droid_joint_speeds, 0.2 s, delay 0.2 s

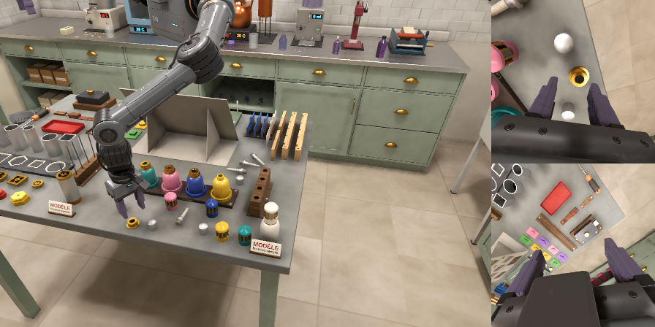R joints -12 137 12 101 -73 44 119, 425 -459 493, 0 0 -100, 0 -100 0, 94. L joints 75 46 -106 71 -62 -1 28, 521 380 61, 0 -1 -100, 100 3 0, 47. Torso joints 753. Base. Camera 768 1131 751, -56 -58 -59, -72 69 0

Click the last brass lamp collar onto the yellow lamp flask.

[0.00, 0.01, 0.00, -0.01, 0.00, 0.00, -0.01, 0.00, 0.00, -0.01, 0.00, -0.01, 0.00, 0.00, 0.00, 0.50, 0.000, 0.000, 0.000, 0.00]
